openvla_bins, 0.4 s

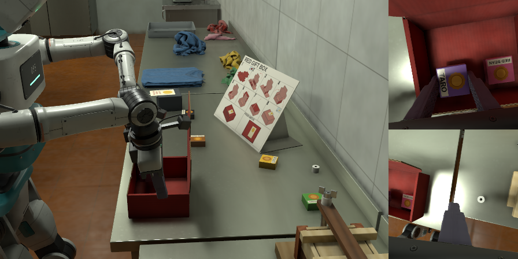R -77 151 1073, 13 76 64, 7 64 -77, 0. L -144 137 1428, 18 90 40, 3 40 -92, 57. Base. Camera 750, -1 -92 -40

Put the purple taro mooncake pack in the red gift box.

128 132 119 128 128 128 0 129 151 138 129 128 129 144 128 128 128
